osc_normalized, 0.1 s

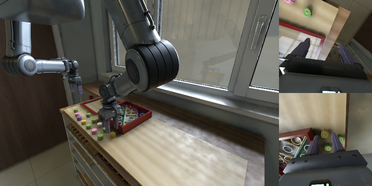R 147 -144 806, 0 0 -100, -99 17 0, 40. L 270 360 870, 0 0 -100, 0 100 0, 94. Base. Camera -236 -567 1206, 79 51 -35, 55 -84 1

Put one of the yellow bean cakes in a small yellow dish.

[0.001, 0.000, -0.038, 0.000, 0.000, 0.000, 0.16, 0.000, 0.000, 0.000, 0.000, 0.000, 0.000, -1.00, 0.000, 0.000, 0.000]
